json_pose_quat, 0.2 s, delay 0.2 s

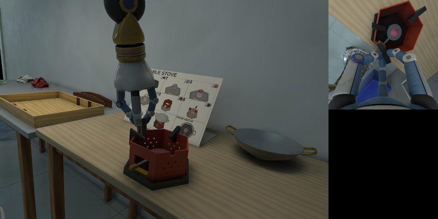R 491 -71 165, 28 -4 -96, -3 -100 4, 9, tips 0 -11 145, 15 9 147, -9 2 144. Base. Camera 86 -274 312, 92 32 -24, 35 -93 10
{"arm": {"position": [0.491, -0.071, 0.165], "rotation": [0.020, 0.990, -0.011, 0.140], "gripper": 0.009, "thumb": [0.000, -0.011, 0.145], "index": [0.015, 0.009, 0.147], "middle": [-0.009, 0.002, 0.144]}, "base": [0.000, 0.000, 0.000]}

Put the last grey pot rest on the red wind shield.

{"arm": {"position": [0.507, -0.141, 0.165], "rotation": [0.009, 0.991, -0.118, 0.063], "gripper": 0.000, "thumb": [0.000, -0.006, 0.142], "index": [0.003, -0.002, 0.140], "middle": [-0.002, 0.006, 0.142]}}
